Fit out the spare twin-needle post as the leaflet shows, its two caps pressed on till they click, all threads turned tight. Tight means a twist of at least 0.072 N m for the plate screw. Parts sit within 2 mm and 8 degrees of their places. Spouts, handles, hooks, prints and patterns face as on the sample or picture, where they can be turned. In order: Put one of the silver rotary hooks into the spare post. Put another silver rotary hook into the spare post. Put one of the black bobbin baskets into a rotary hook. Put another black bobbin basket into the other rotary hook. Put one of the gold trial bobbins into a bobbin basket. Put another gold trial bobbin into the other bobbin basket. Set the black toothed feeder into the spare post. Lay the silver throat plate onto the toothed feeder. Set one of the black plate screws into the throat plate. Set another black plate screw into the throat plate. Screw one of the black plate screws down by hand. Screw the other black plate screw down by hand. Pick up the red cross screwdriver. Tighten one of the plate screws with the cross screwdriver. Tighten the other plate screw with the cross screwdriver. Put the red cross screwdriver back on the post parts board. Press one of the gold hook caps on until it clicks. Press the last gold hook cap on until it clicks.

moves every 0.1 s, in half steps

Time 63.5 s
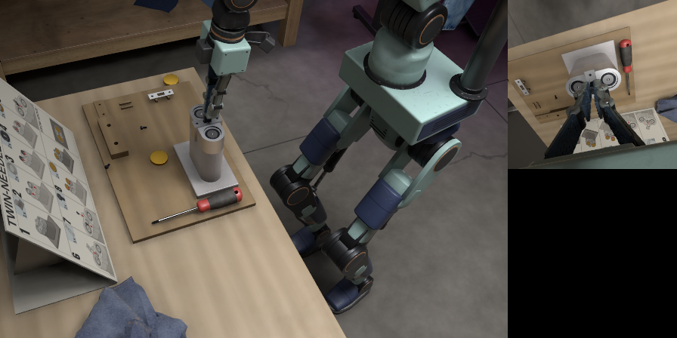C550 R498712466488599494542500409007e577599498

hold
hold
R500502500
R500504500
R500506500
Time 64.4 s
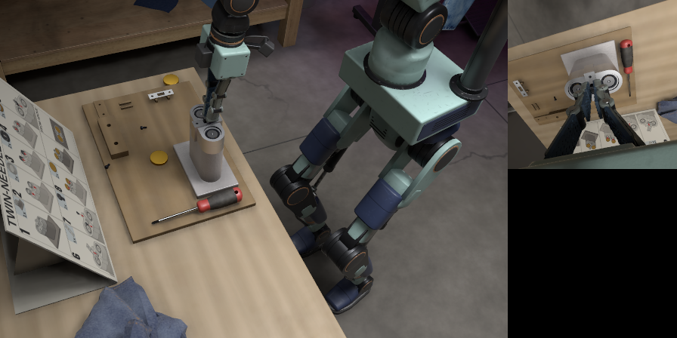C550 R498715466488599494542500409007e576599497

R500512500
hold
R500502500
hold
hold
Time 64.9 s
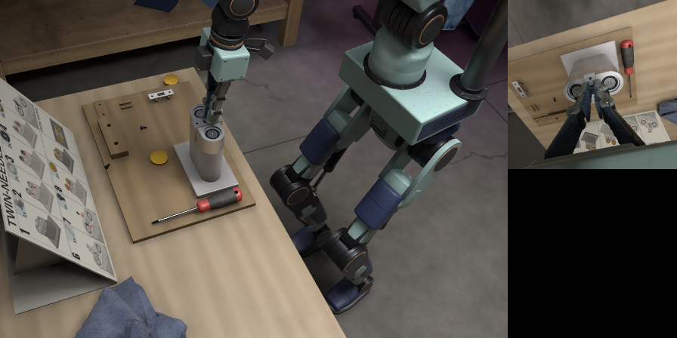C550 R498716466488599494542500409007e575600496

R500500500500500502508
hold
R500502500500500500500
hold
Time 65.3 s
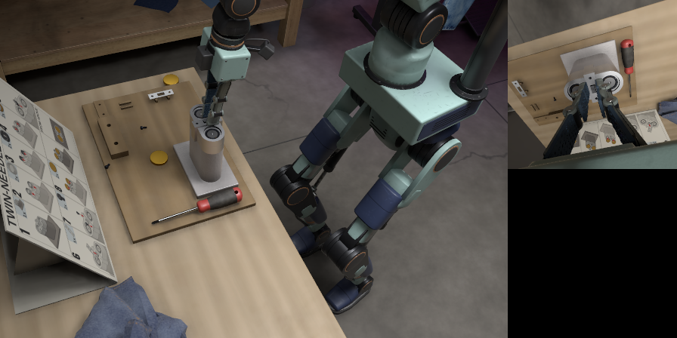C550 R498716466487599495542500409015e576600497

hold
R500502500
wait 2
R499486502
R496470507500500500515
R479466534501500498500
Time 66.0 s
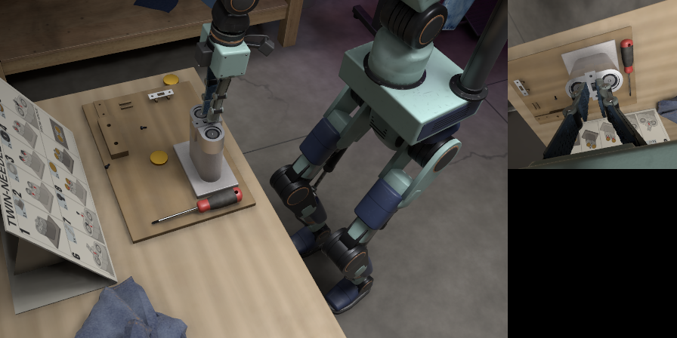C550 R497713466488599495542500409017e577599498

R462478563
R448506583501500496500
R445532589503500495500
R444550592502500493500
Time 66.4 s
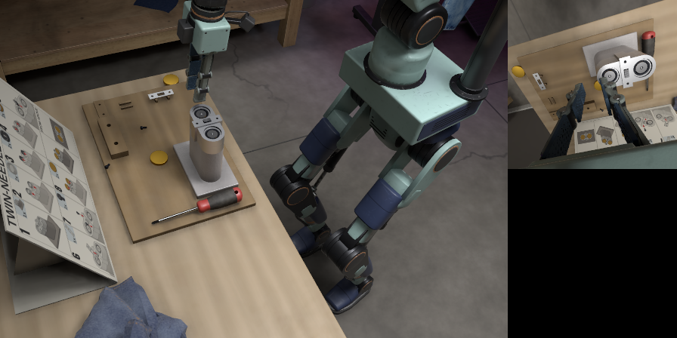C550 R488713483491600496542500409030e570601499

R444558592502500493500
R445562589503500495500
R448566585503500497500
R450572584503500497500e426552510
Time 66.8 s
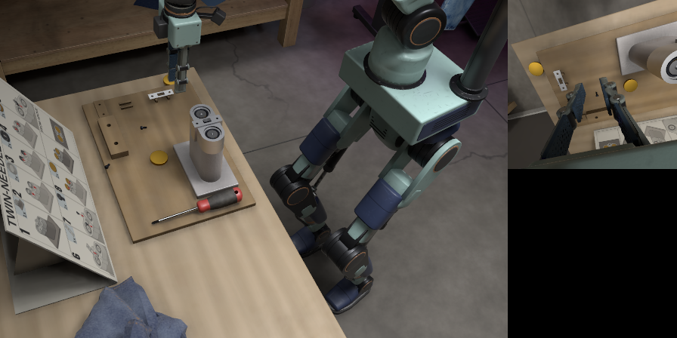C550 R476726502496600498542500409030e553610502

R451574580503500495500
R457572568
R466566556501500498500
R480552536
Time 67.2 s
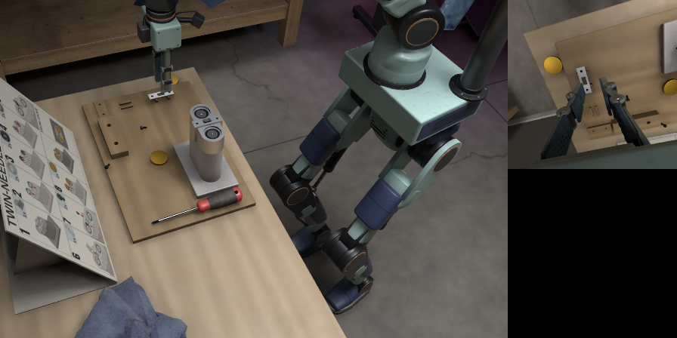C550 R467742517500600499543499410030e538622505

R488538519
R496518507502500501500
hold
hold
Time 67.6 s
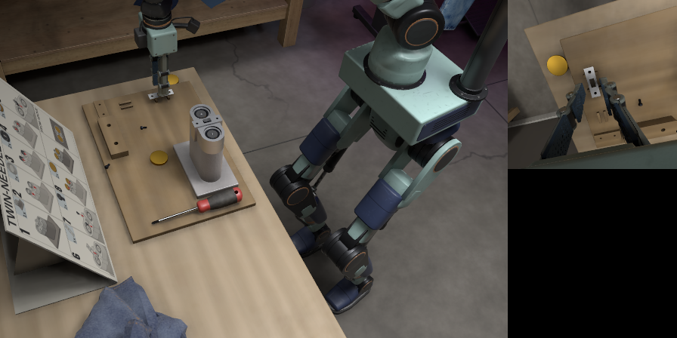C550 R465747520500600500543500410030e535626506

hold
R500510500500502500500
R500520500
R500522500
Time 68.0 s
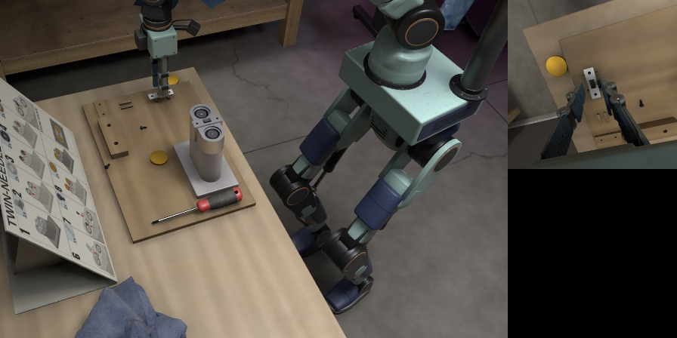C550 R465748520500600500542500409030e534627506

R500518500
R500514500
R500510500
hold
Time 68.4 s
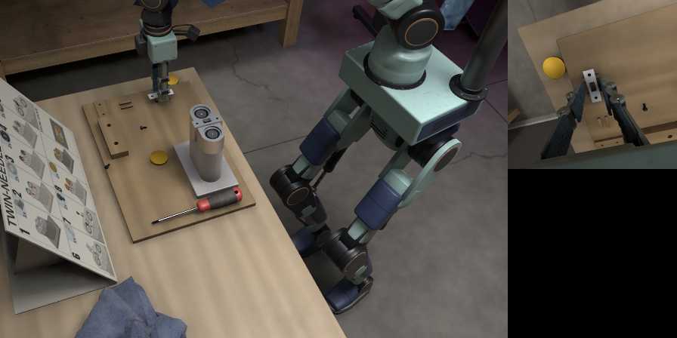C550 R465752520500600500542500409030e533628506

hold
R500500498500500500484
hold
R500500500
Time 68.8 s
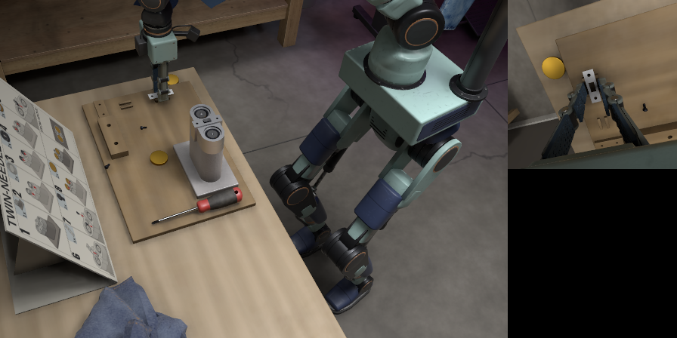C550 R465752520500600500542500409020e533628506

hold
hold
hold
R501484498
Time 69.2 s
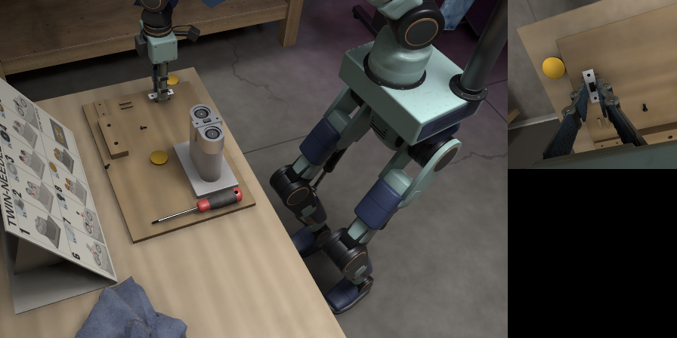C550 R465752520500600500542500409018e533628506

R506464490
R516442471
R526428453
R538420435
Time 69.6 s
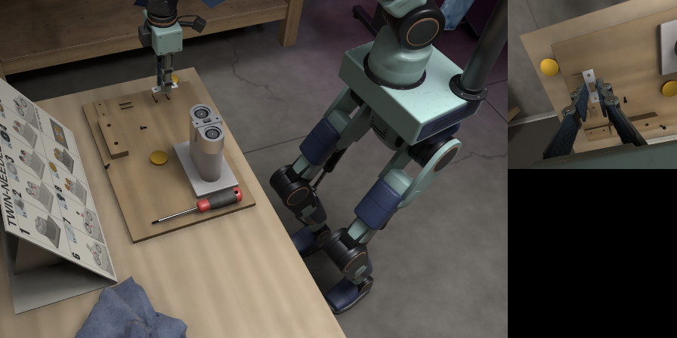C550 R469739512499600500542500409017e540621504

R543420424
R546420417
R545424415
R549430414
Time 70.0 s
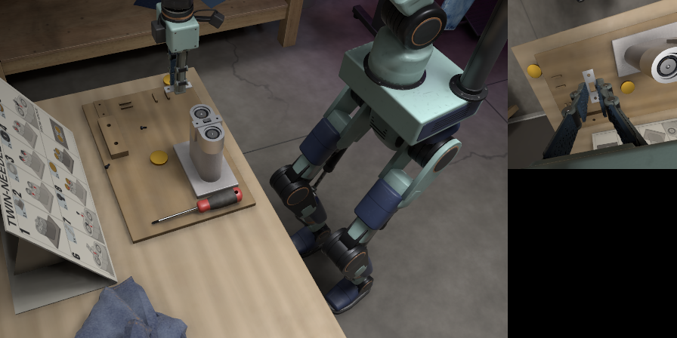C550 R478724497499600500542501409017e554610498

R550434410
R552440407
R551446405
R550468410
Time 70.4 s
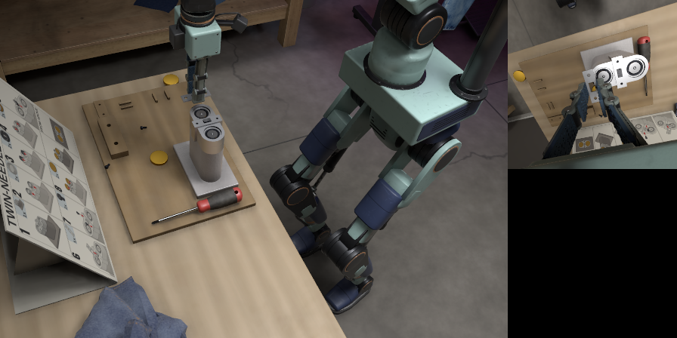C550 R490710474499600500542500409018e567604495

R545490421
R529514448
R513524476
R502520493
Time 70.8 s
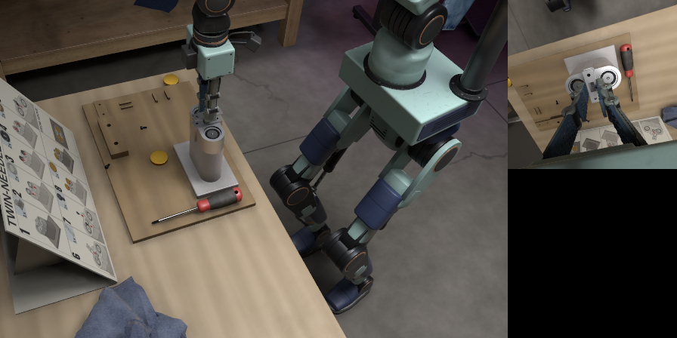C550 R496713465500600500542500409018e570603492

hold
hold
hold
R500506502
R500510502
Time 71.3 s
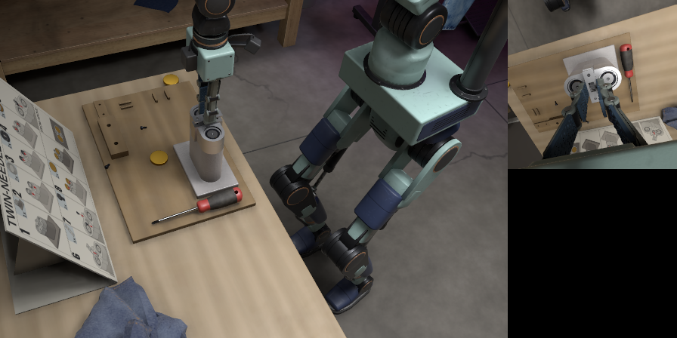C550 R496714465500600500542500409018e569604492

R500508500
hold
hold
R500502500
R498504500
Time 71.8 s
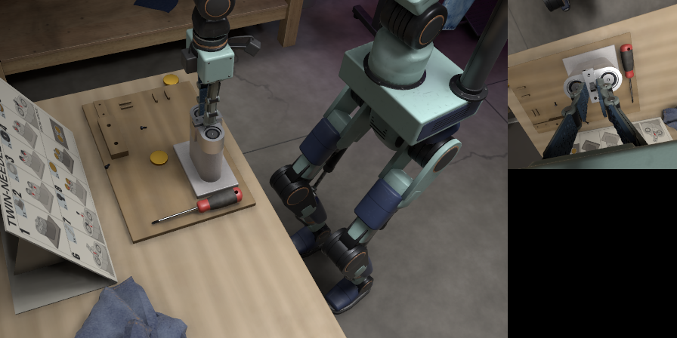C550 R496715465500600500542500409018e569604491

R498508500
R500508500
hold
hold
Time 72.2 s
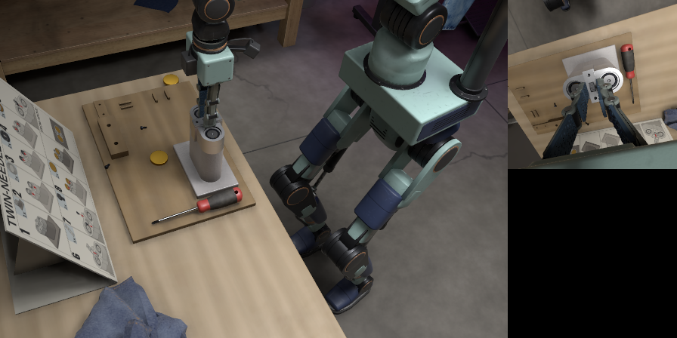C550 R496716465500600500542500409017e568604491

hold
R500500500500500500510
R500500500500500500507
hold
hold
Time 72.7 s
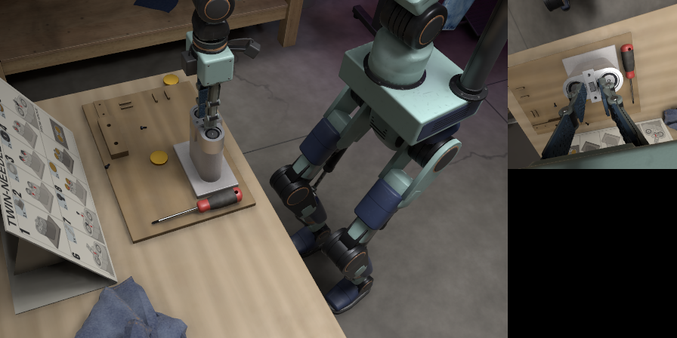C550 R496716465500600500542500409025e568604491

hold
hold
R498482499500504500494
R491468498500512500500
R466470496500534500500
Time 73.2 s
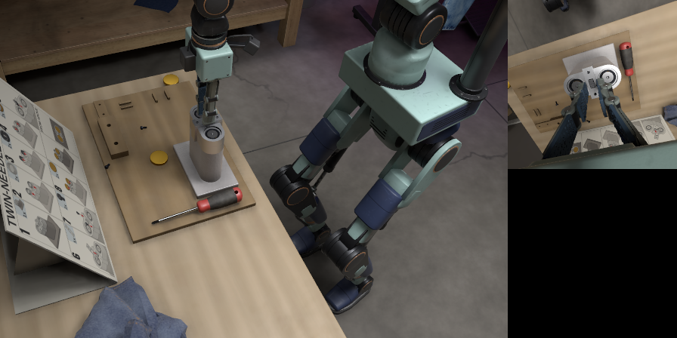C550 R495712465500600500538500407019e569604491

R438488492500558500500
R426514491502570500500
R430530492500574500500
R434538491500576500500
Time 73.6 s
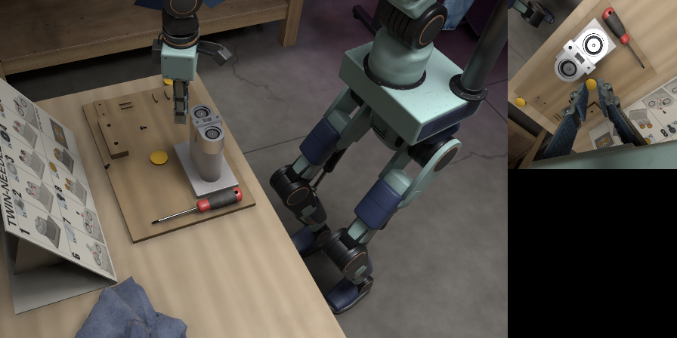C550 R481714463500600500490500400019e559611485

R437540493500578502500
R441544494500578502500e458552461
R445544493500576502500e460554464
R445544493500576502500e460558471
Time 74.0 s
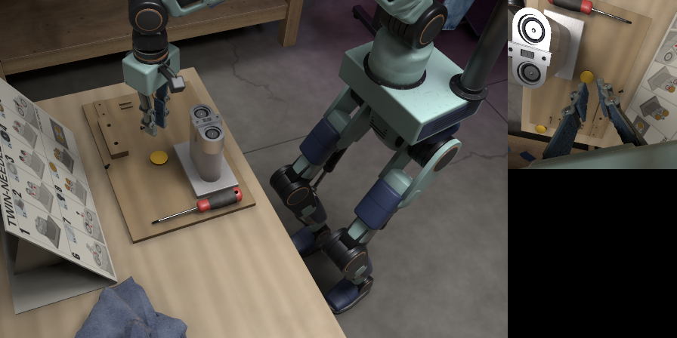C550 R468723461501600501438501422019e549623476

R445544495499578502500e459560475
R447546494499578502500e458562479
R445546493500576502500
R443552493500578500500
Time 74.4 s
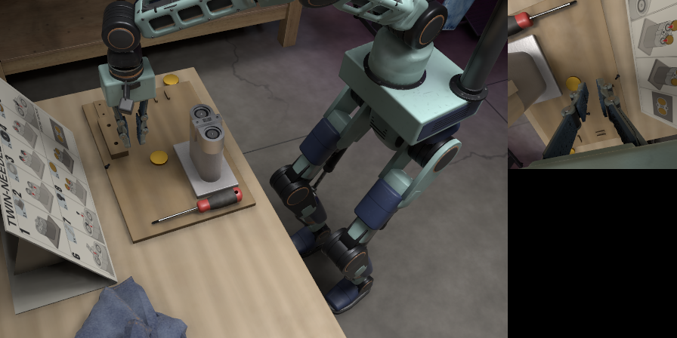C550 R458731460500600500407500462019e540638472

R443554495500576500500
R443556495499572502500
R447554494499566502500
R460546495500548502500
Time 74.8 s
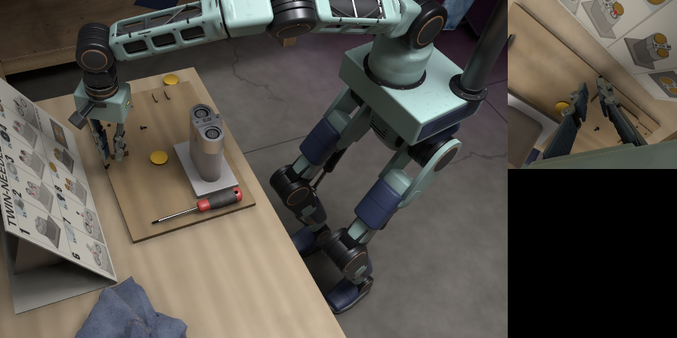C550 R444744458500600500402500522019e529657473

R472534496500528502500
R487516497499514502500
R496504499
hold
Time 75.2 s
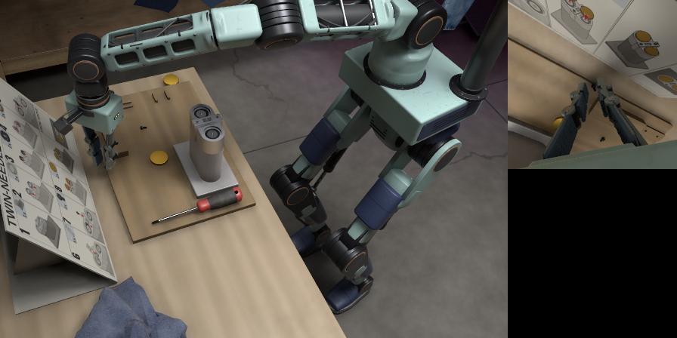C550 R441749458500600500406500535019e526664475

hold
R500512500
R498522499
R498522499
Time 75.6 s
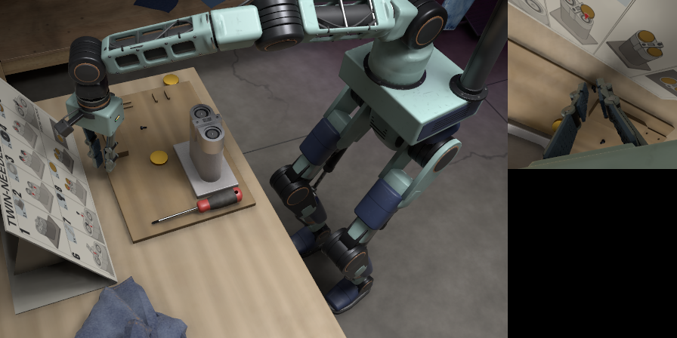C550 R441750458500600500406500535019e526665475

R498516500
R500512500
R500510500
R500508500
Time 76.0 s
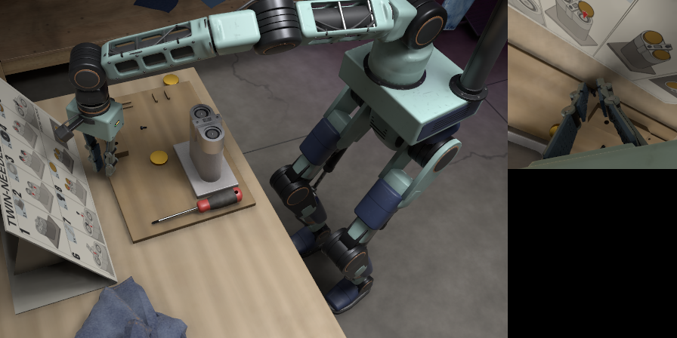C550 R440754458500600500406500535019e525667475

R500506502
hold
hold
R500502500
R500500500
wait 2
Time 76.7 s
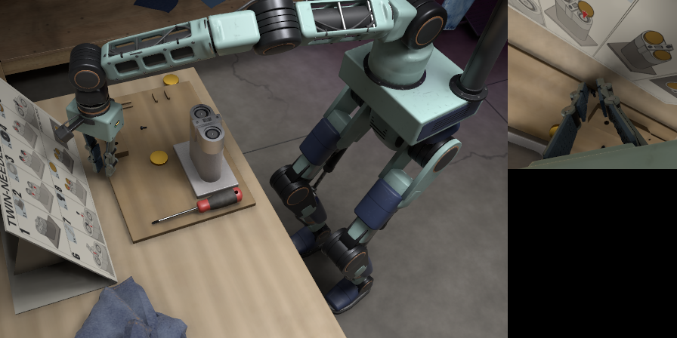C550 R440754458500600500406500535019e525667475

R500500502500500500481
hold
R500502500
hold
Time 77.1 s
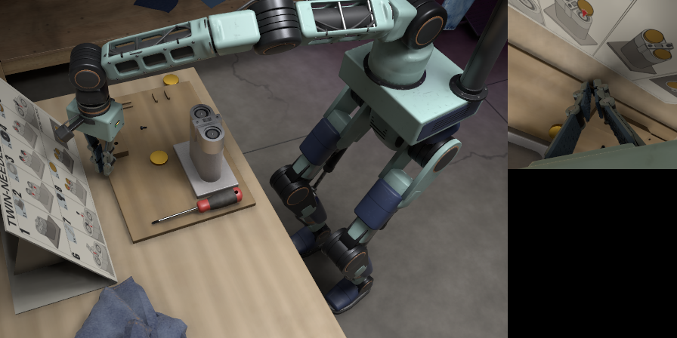C550 R440754458500600500406500535008e525667475

hold
hold
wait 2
R502484500498500499500
R509464502494498499500
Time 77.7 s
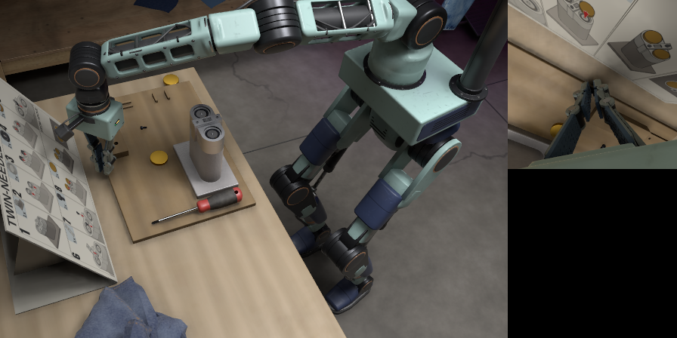C550 R441752458500600499406500535008e525666475

R524444506482496502500
R541434509472494505500
R557426513462492505500
R572424516454490505500
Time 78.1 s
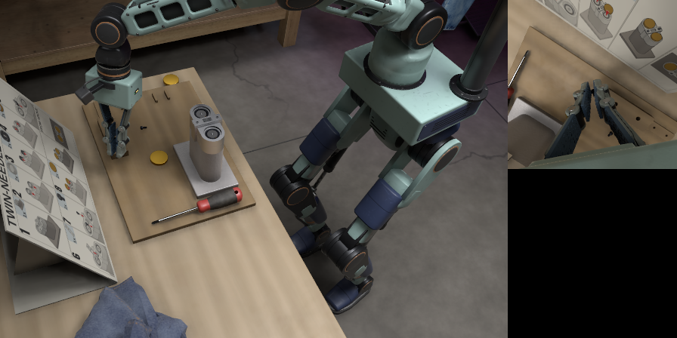C550 R450738460496597476404504529008e533642478

R583422519444490507500e553374582
R590422522439488511500
R594422523435488512500
R598424524433488512500
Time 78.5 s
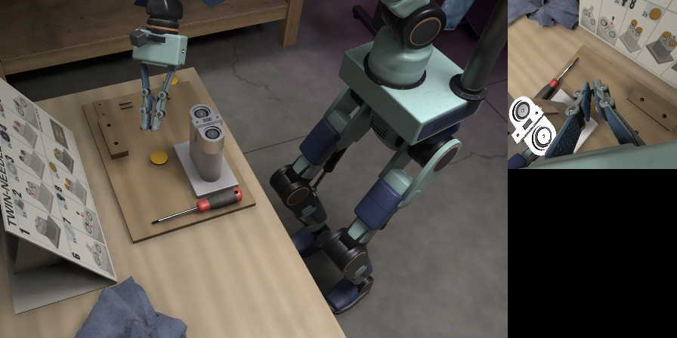C550 R470721465492576435402505519008e545617498

R602430523431488515500
R604436522434490516500
R604448520440492517500
R599468517448492515500
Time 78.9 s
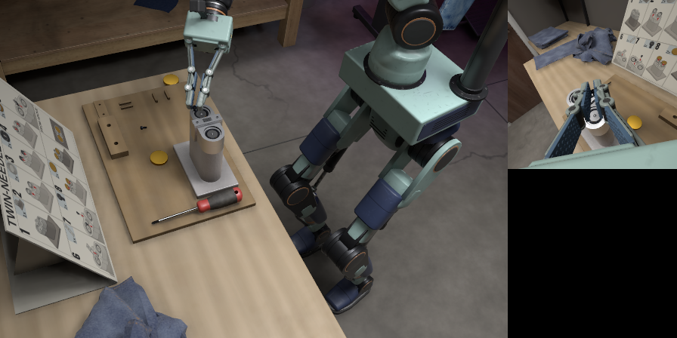C550 R493709469489539409401499512008e550611516

R578494514459494510500
R543518508476496504500
R517524504488498501500
R504516501
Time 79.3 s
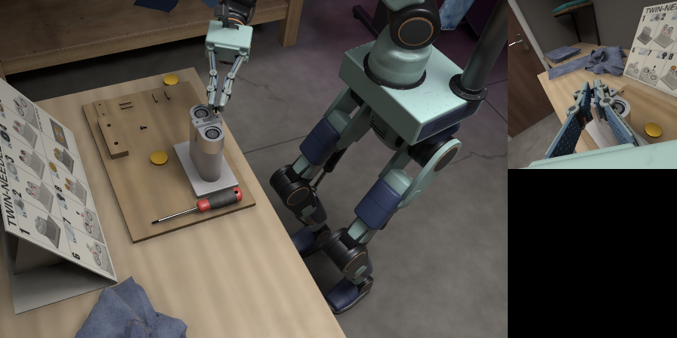C550 R501712470489523403401497511008e544616522

hold
hold
R502508501498498500500
R505516503
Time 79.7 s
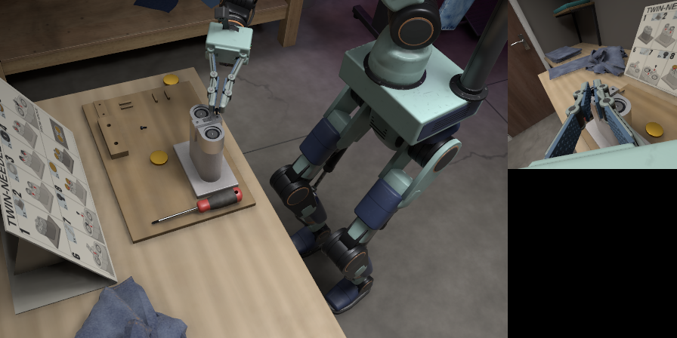C550 R502713470490523403400497510008e543617522

R505514503499500502500
R502506501
R500502500
hold
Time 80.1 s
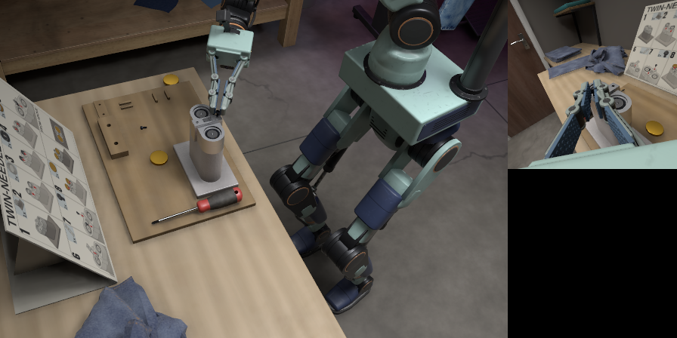C550 R502714471490522403401496510008e541619523

hold
hold
R500502500
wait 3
R500502500
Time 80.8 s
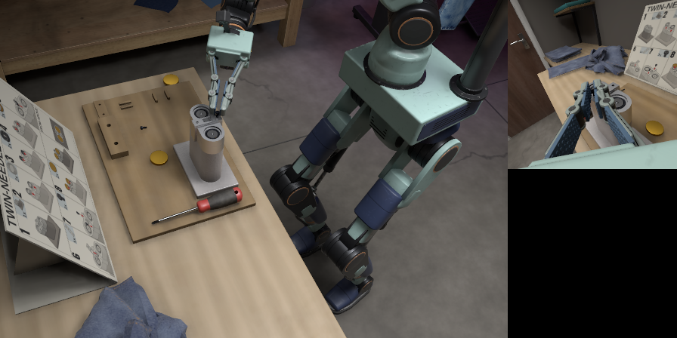C550 R502715471490522403401496510008e541619523

R500506500
R500506500
R500506500
R500506500e496504491
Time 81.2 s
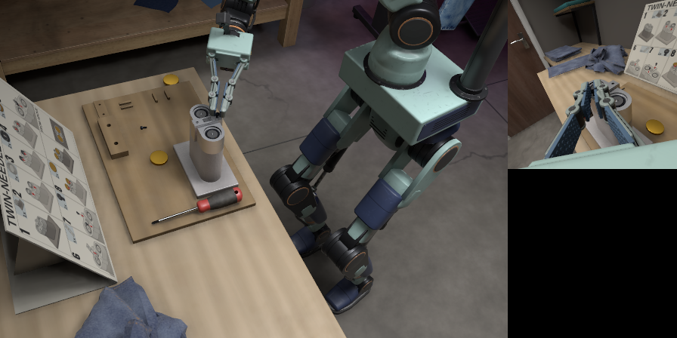C550 R502716471490522403401496510008e540620523

R500506498e496504491
hold
hold
R500500500500500500510
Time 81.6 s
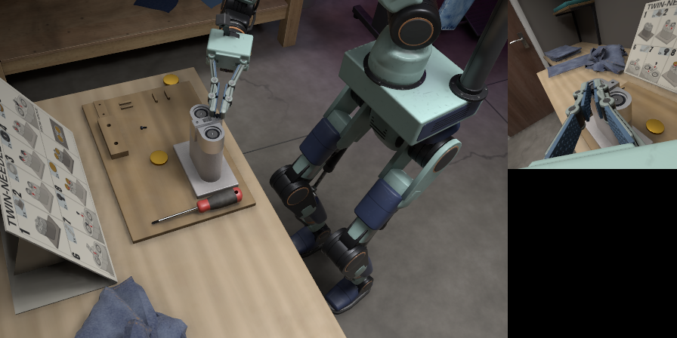C550 R502717470490522403401496510008e539620522

R500500500500500500508
hold
hold
hold
hold
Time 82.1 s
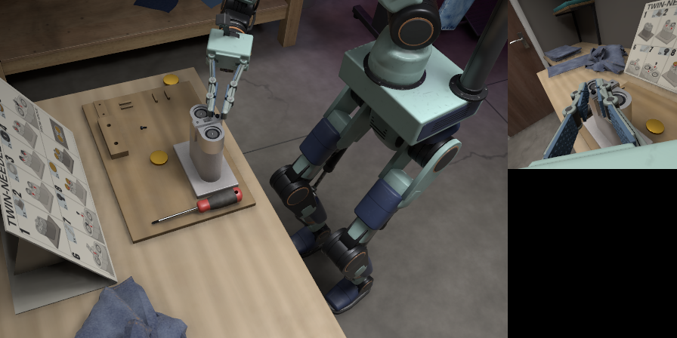C550 R502717470490522403401496510016e540620522

R498486507503500497500
R487474515506502492503
R458476529520504481500
R427490538537510466500
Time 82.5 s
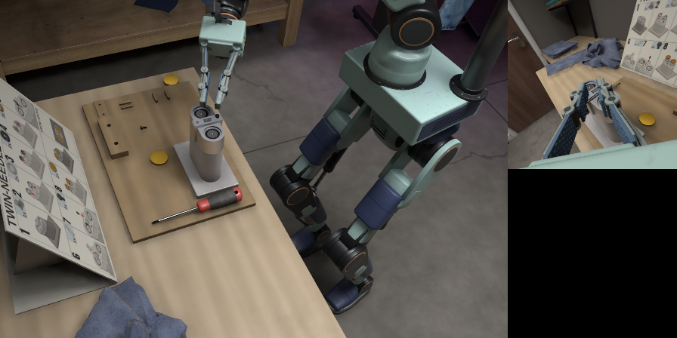C550 R496713475490534406401506512019e544616521

R409506541549518455500
R407520541554524452500
R412532538557530455500
R416542535558534457500
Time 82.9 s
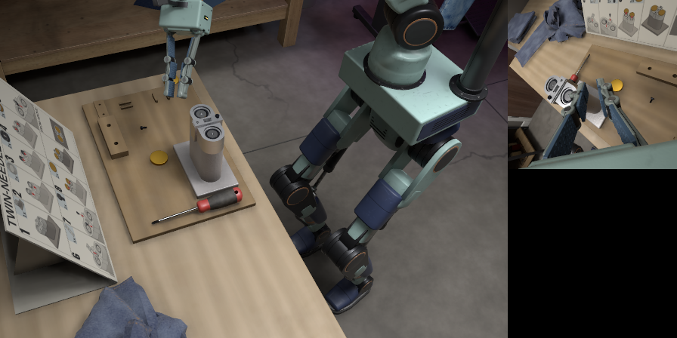C550 R476717484493570429412528537019e547613512

R423550529558540461500
R427560528560544467500
R434572524561546473500
R441584520560546477500
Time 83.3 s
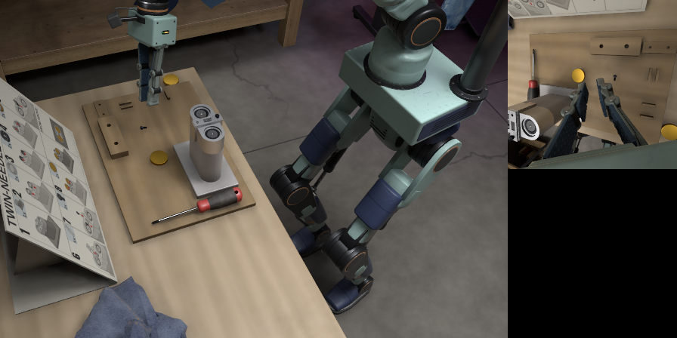C550 R461730489496594467436523574019e541622496

R454592513555544482500
R469594508549538488500e471594404
R484574504534526494500e481574430
R494552501520516497500
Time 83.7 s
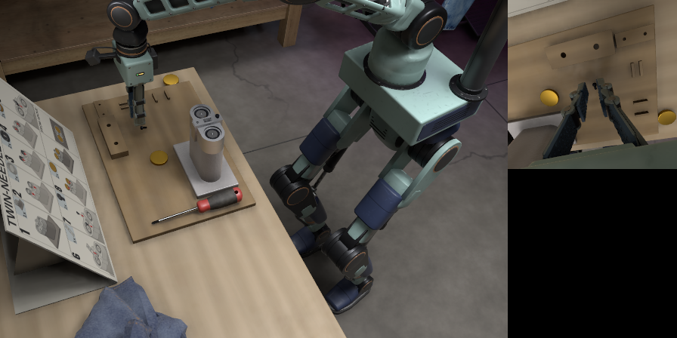C550 R455747491500600497457502590019e534640479

R500526502510508500500
hold
hold
R500502500
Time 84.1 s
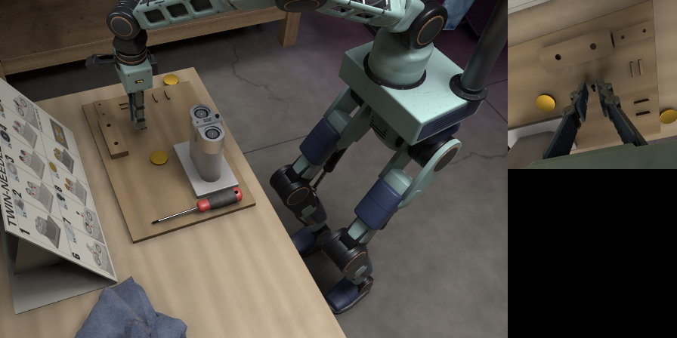C550 R455749491500600500459500591019e534643476

R500504500
R502512500
R502520500
R500522500
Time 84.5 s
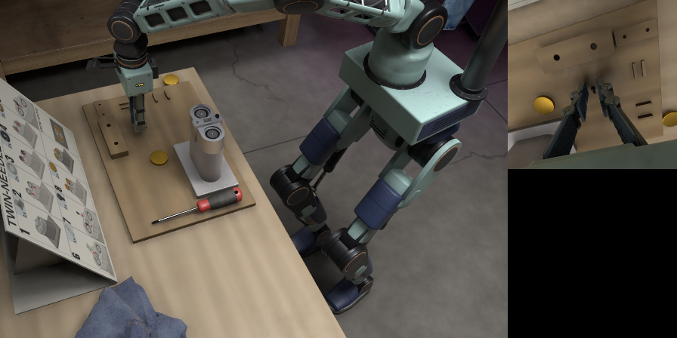C550 R455752491500600500459500591019e533644476

R500518500
R500512500
R500510500
R500508500
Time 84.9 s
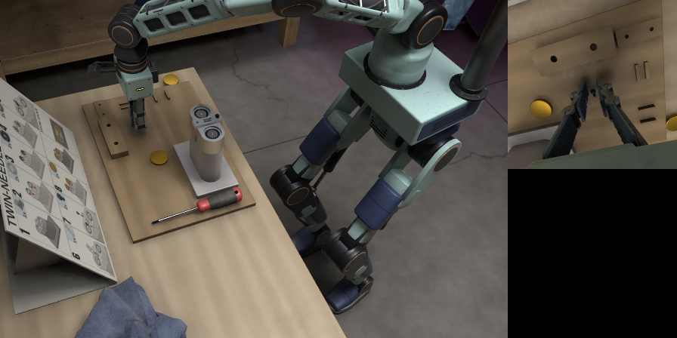C550 R455754491500600500459500591019e532645476

R500506500
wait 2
R500504498
R501500498
hold
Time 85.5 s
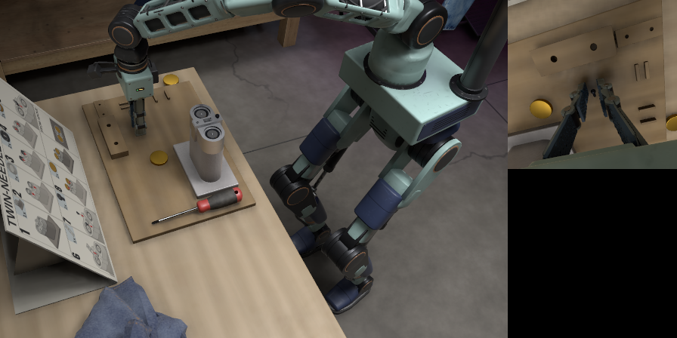C550 R455754491500600500459500591019e533645476

R500500500
hold
hold
R500500500500500500481
R500502500
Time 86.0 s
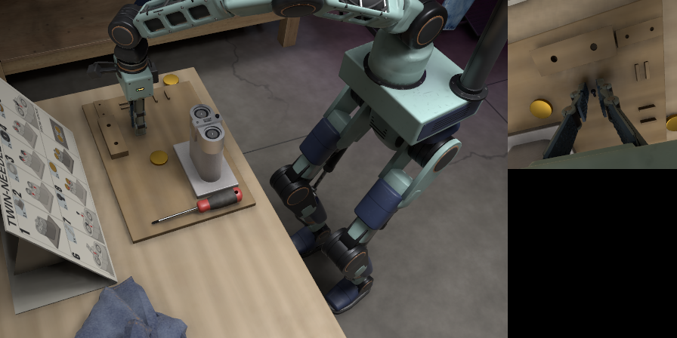C550 R455754491500600500459500591013e532645476

hold
hold
hold
hold
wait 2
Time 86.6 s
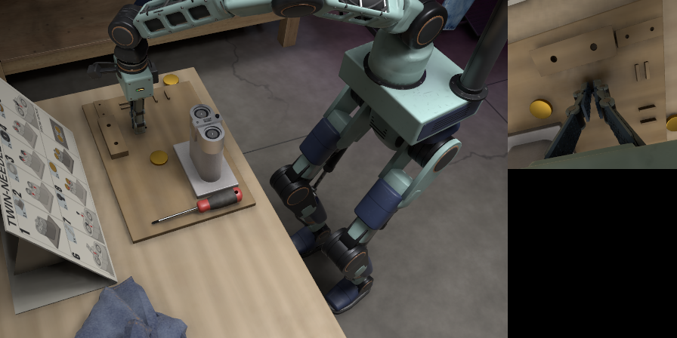C550 R455754491500600500459500591008e532645476

R502484500496498501500
R503464497492494502500
R513436493477482506500
R524420488461470507500
